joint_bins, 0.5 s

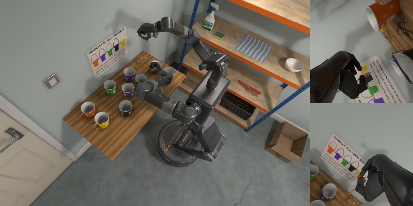R joints 114 12 -64 73 60 -89 45, 574 -4 1333, 30 6 -95, 93 18 31, 0, tips 18 35 107, 19 54 108, 7 45 63, -10 43 56, -22 42 51. L joints 95 11 -112 109 1 -81 27, 537 -40 1026, 91 37 -18, -38 93 0, 4, tips 18 -33 107, 18 -61 108, 6 -43 75, -10 -40 66, -21 -39 60. Torso joints 301. Base. Camera -65 790 2143, 27 -45 -85, -80 -60 7

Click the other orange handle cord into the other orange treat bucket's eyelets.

128 128 128 128 128 128 128 1 127 128 128 128 128 128 128 128 128 128 128 128 128 128 128 128 128 128 128 128 128 128 12 128 128 128 128 128 128 128 128 128 128 128 128 128 128 128 128 128 128 128
